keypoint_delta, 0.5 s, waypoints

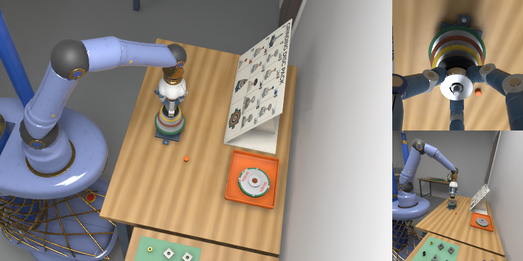R 15 1252 849, 0 100 0, 88 0 -48, 30, tips 0 -22 145, 19 9 146, -22 12 146. Base. Camera 1402, 7 86 51, 100 -8 0

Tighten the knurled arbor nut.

R501499495545501511457500489t500532481i457486467m539475468 B500500500
